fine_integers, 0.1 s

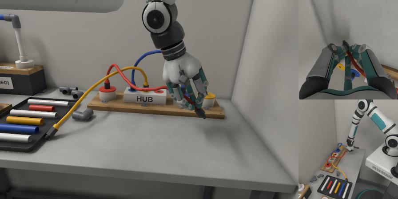R 556 -69 100, 27 -36 -89, 51 84 -18, 19, tips 0 -16 146, 15 -5 146, 12 14 147, -11 14 147, -15 -5 146. Base. Camera 42 -190 321, 82 42 -39, 47 -88 4
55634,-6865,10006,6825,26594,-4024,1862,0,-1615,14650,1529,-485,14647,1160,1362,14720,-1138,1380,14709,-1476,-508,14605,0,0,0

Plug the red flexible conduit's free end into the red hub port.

55661,-4902,10797,7442,26798,-2938,351,0,-1623,14650,1486,-504,14666,162,1180,14341,-251,1099,14428,-1425,-460,14587,-2,-16,-4
